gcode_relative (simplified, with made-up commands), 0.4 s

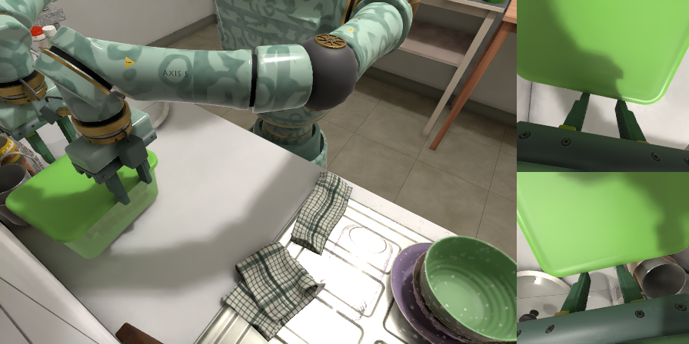R 647 -121 411, 0 -1 -100, 99 10 0, 40. L 628 54 412, 1 1 -100, -100 -10 -1, 40. Base. Camera 776 397 810, -55 -37 -75, -58 82 2

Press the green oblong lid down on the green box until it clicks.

T1 G91 G1 X0.3 Y-0.1 Z5.3 A0.0 B0.0 C0.0 S40.2
T2 G91 G1 X0.1 Y0.3 Z5.8
